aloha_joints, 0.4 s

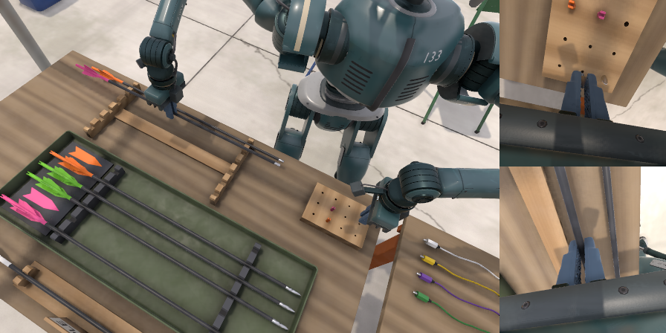R joints 62 129 -88 124 -86 63 -78, 159 -527 867, 0 1 -100, -95 31 0, 7. L joints 99 25 -107 112 -87 73 161, 374 46 875, -1 -3 -100, -97 26 0, 7. Torso joints 348. Base. Camera 664 -260 1517, -50 -1 -87, -17 98 9
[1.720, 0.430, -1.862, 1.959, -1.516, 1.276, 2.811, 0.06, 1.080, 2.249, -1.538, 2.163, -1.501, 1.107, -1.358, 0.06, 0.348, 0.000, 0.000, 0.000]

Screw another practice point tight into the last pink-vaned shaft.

[1.700, 0.465, -1.780, 1.868, -1.308, 1.099, 2.999, 0.00, 1.070, 2.139, -1.282, 1.992, -1.378, 1.336, -1.397, 0.00, 0.349, 0.000, 0.000, 0.000]
